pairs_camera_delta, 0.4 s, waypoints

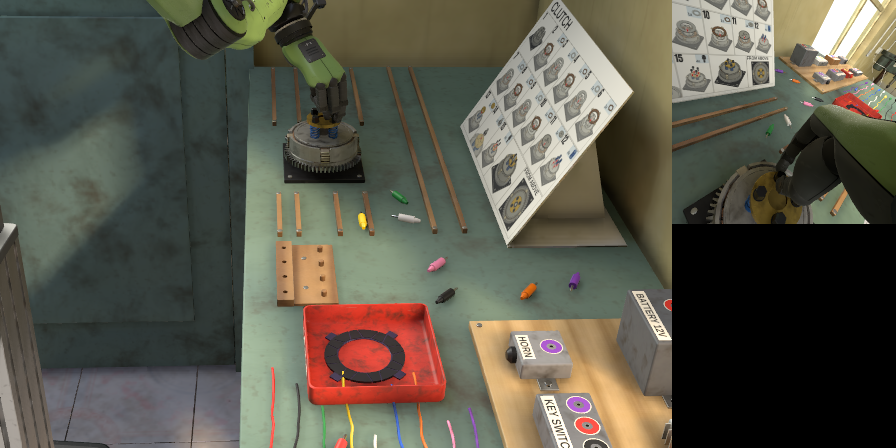R -5 -188 1649, 14 81 57, 55 42 -73, 0, tips 10 38 123, 17 56 124, 7 44 68, -10 40 60. Base. Camera 814, 3 -85 -53

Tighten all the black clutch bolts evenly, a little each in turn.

position x=-2 y=+1 z=-2 rotation rx=+2.8 ry=+11.2 rz=+2.6 grip=+1 thumb thumb_x=+11 thumb_y=+22 thumb_z=-9 index index_x=+2 index_y=-21 index_z=-9 middle middle_x=+0 middle_y=+0 middle_z=-4 ring ring_x=+0 ring_y=+1 ring_z=-3 | base forward=+0 left=+0 turn_left=-0.1
